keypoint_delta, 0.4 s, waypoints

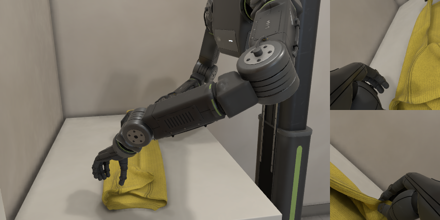R -162 413 1130, -55 83 -9, -82 -56 -14, 0, tips 14 40 101, 18 49 106, 4 46 105, -10 41 103, -23 42 92. L -143 393 721, -7 100 5, 81 9 -58, 40, tips 13 -13 105, 17 -66 105, 4 -66 105, -11 -66 102, -23 -68 92. Base. Camera 464, -1 28 96, 100 2 0

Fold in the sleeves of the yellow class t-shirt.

R493511499506503502506504502t504527483i497475488m500491495r500500500l500500500 L500500500504500497496500503t500500500i500499500m500499500r500499500l500500500
